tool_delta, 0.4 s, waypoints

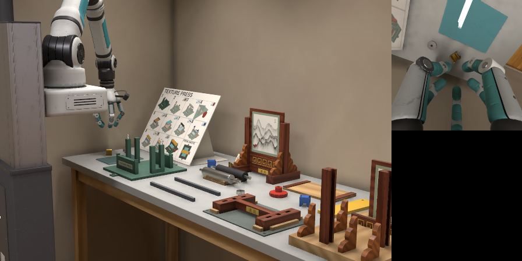R -366 358 2242, 0 100 0, -99 0 -11, 42, tips 0 -29 147, 27 -9 147, 17 23 147, -17 23 147, -28 -9 147. Base. Camera 494, 0 17 99, 100 0 0

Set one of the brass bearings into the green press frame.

R498501585t500500500i500500500m501500500r499500501l500500501
